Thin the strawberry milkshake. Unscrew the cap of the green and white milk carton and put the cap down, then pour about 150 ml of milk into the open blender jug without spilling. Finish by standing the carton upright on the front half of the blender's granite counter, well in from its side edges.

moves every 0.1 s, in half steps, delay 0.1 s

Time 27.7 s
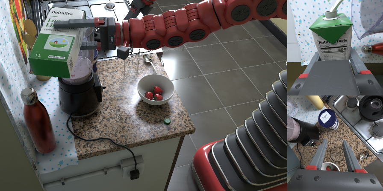C548 R491655476450586497544529585042e568615496 L452608396401502486501600508059e565582406

hold
hold
hold
hold
hold
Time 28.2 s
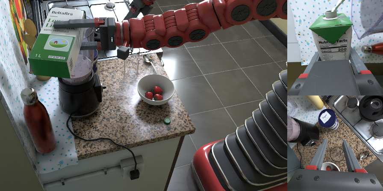C548 R491655476450586497544529585042e568615496 L452608396401502486501600508059e565582406

hold
hold
L504494500505500502500
L504494500514500502500
L505492502527500501500
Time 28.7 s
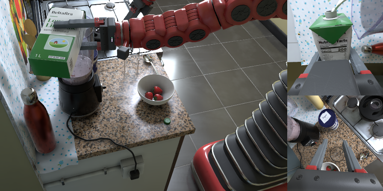C548 R491655476450586497544529585042e568615496 L452608396401502486501600509059e565582406

L506490504535500499500
L506486508539500497500
L505484511539500499500
L505484511537500498500
L506488508532502498500
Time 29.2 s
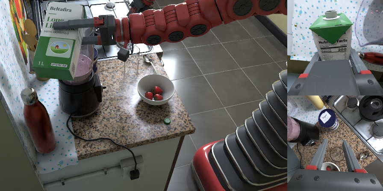C548 R491655476450586497544529585042e568615496 L453607398401507487502593537059e566578406

L505488506522502499500
L505490502512500501500
hold
hold
R504496500
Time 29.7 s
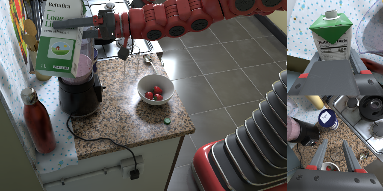C548 R491655476450586497544529585042e568615496 L453606399401511489503585553059e566576406

hold
hold
hold
hold
hold
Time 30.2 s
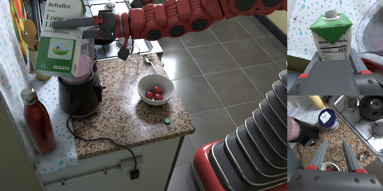C548 R491655476450586497544529585042e568615496 L453606399401511489503585553059e566576406

hold
hold
hold
hold
hold
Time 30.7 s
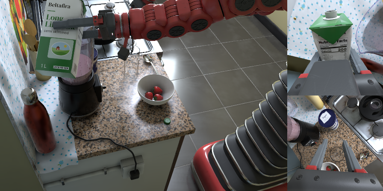C548 R491655476450586497544529585042e568615496 L453606399401511489503585553059e566576406

hold
hold
hold
hold
L506494499494500501500
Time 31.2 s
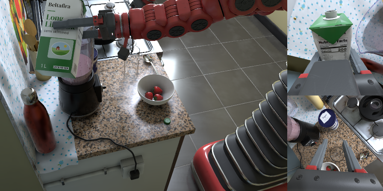C548 R491655476450586497544529585042e568615496 L453606399401511489503585553059e566576406

L505496497487502501500
L506498495479502503500
L505500491472500502500
L504500489466500503500
L505502491464500503500
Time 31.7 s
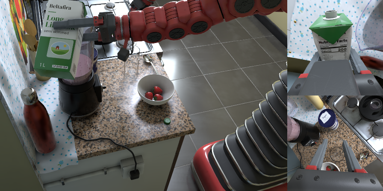C548 R491655476450586497544529585042e568615496 L453607398401509489503590543059e566577406

L505500491462500504500
L506496493462500504500
L505492496467500504500
L505490497470500503500
L505492497479500503500
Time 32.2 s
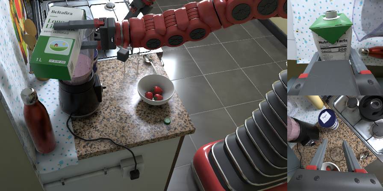C548 R491655476450586497544529585042e568615496 L453609397401503487501599515059e565582406

L505492496486500502500
hold
hold
hold
hold
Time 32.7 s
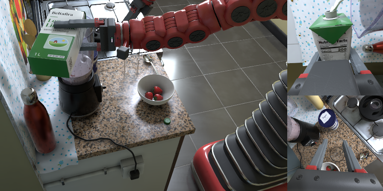C548 R491655476450586497544529585042e568615496 L452608396401501487501600505059e565583406

hold
L504494500
L505494502
hold
L504494500
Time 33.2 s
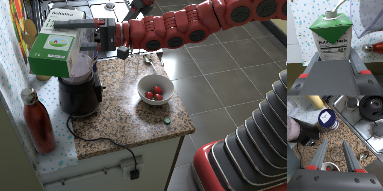C548 R491655476450586497544529585042e568615496 L452608396401501487501600505059e565583406

hold
hold
hold
hold
L505494497
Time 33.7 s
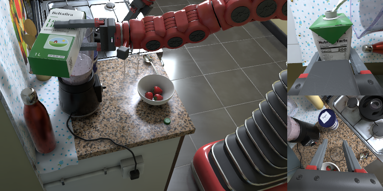C548 R491655476450586497544529585042e568615496 L452608396401501487501600505059e565583406

hold
hold
L504492500501500502500
L504492500504500503500
L504494500512500501500
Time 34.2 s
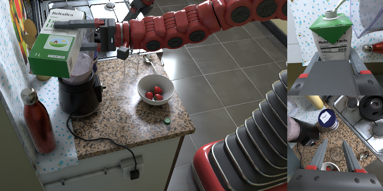C548 R491655476450586497544529585042e568615496 L453608396401501487501600505059e565583406

L504494500517500499500
L505494502525500497500
L505490502530500499500
L506486504533498500500
L505484506535500499500
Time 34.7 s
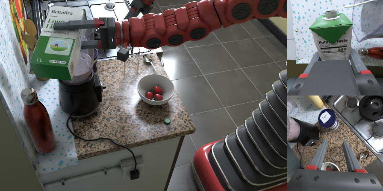C548 R491655476450586497544529585042e568615496 L453609397401505487502598522059e565581406

L506482508535500499500
L507486501535500499500
L513496485533500500500
L519510469534500502500e508512461
L528530452536500501500e517530441
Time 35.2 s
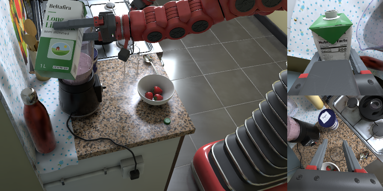C548 R491655476450586497544529585042e568615496 L453607397401510489503587550059e566576405

L537546438538502500500e523540427
L543558436539504499500e530552418
R504496498 L546562443539506497500e538562412
L545564459540508497500e547582407
L546558476540512497500e553600409
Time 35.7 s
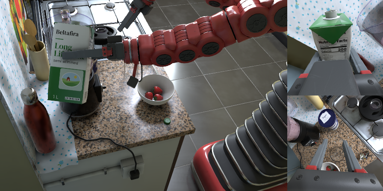C548 R491655476450586497544529585042e568615496 L460618385401514494505566575059e572583390

L549554491539514497500e559600418
L550550499537516498500e546574437
L551554514533520496500
L551558534532524492500
R504496503 L552562551528528489500e489488490
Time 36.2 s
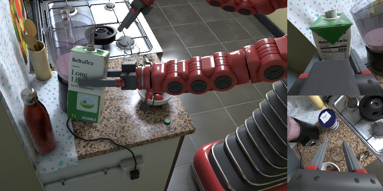C548 R491655475450586497544529585042e568615496 L470633383402516510516539591059e583599374

L556564564527530487500e495514489
L558564577524534489500e501536484
R504496500 L563566583521534488500e504546485
R504496498e501496493 L566560589517536490500e498546490
Re495500494 L566560590515536489500e490540498
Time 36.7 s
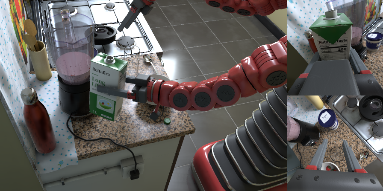C548 R491655476450586497544529585042e568615496 L482649398409520537541516590059e583602371

L566562589513534490500
L558560581512530492500
L549562568509526496500
R504496500 L539568550505520496500
R504496500 L525570530503510496500
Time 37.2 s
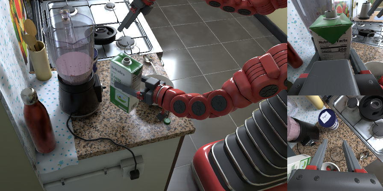C548 R491655476450586497544529585042e568615496 L495664417424521561563502578059e582612372

L516566515502504499500
L511560506
L508550498
L505534497
L506524499
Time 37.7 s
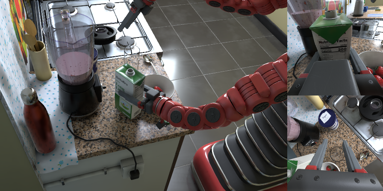C548 R491655476450586497544529585042e568615496 L498679421427520566567501574059e584630375

L504508500
L507502501500500500500
hold
hold
L504494500498500501500
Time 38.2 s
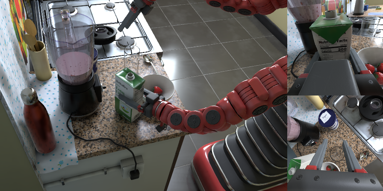C548 R491655476450586497544529585042e568615496 L498682421427521566567501574059e586636378

hold
hold
hold
L504494500498500501500
hold
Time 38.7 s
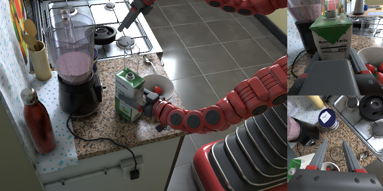C548 R491655476450586497544529585042e568615496 L498682421427521566567501574059e586635377

hold
hold
hold
L506494499
hold
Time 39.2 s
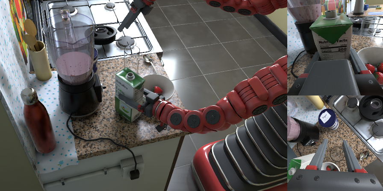C548 R491655476450586497544529585042e568615496 L498682421427521566567501574059e586635377

hold
hold
L504496500500500500521
hold
hold
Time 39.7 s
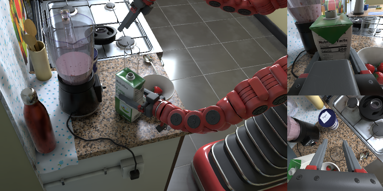C548 R491655476450586497544529585042e568615496 L498682421427521565567502574065e586635377

hold
hold
L506498499502500499500
L508498498
L512496492502500499500
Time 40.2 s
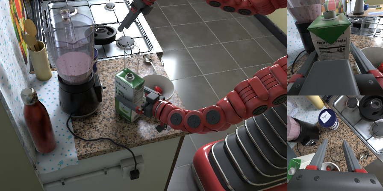C548 R491655476450586497544529585042e568615496 L498683421427521566567501574080e586635377

L520492486
L533488471
L548484460
L558478449
L566476447e519450436
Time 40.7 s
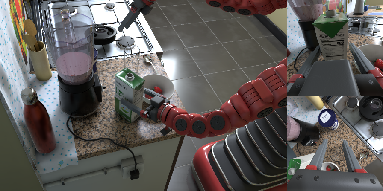C548 R491655476450586497544529585042e568615496 L503682416427521565566501575080e587630371

L561474452e525462440
L553480458e531478448
L537484472e525488464
L522490485e517500479
L512494497502502499500e511504490
